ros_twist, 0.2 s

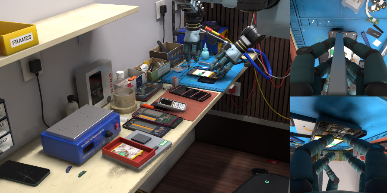R 377 -26 44, 54 47 -70, -66 75 0, 14, tips 18 -15 131, 19 15 131, -19 15 131, -19 -14 131. L 483 1 82, 0 2 -100, 28 -96 -2, 7, tips 19 13 131, 19 -10 131, -19 -5 130, -19 5 130. Base. Camera -528 1255 645, 66 -62 -42, -70 -71 -5

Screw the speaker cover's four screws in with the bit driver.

right_twist: {linear: {x: 0.000, y: 0.000, z: 0.000}, angular: {x: 0.00, y: 0.00, z: 0.00}}
right_gripper: {position: 0.019}
right_thumb: {thumb_x: 0.000, thumb_y: 0.000, thumb_z: 0.000}
right_index: {index_x: 0.000, index_y: 0.000, index_z: 0.000}
right_middle: {middle_x: 0.000, middle_y: 0.000, middle_z: 0.000}
right_ring: {ring_x: 0.000, ring_y: 0.000, ring_z: 0.000}
left_twist: {linear: {x: 0.019, y: -0.027, z: -0.002}, angular: {x: 0.00, y: 0.01, z: 2.22}}
left_gripper: {position: 0.000}
left_thumb: {thumb_x: 0.000, thumb_y: 0.000, thumb_z: 0.000}
left_index: {index_x: 0.000, index_y: 0.000, index_z: 0.000}
left_middle: {middle_x: 0.000, middle_y: 0.000, middle_z: 0.000}
left_ring: {ring_x: 0.000, ring_y: 0.000, ring_z: 0.000}
cmd_vel: {linear: {x: 0.000, y: 0.000}, angular: {z: 0.00}}
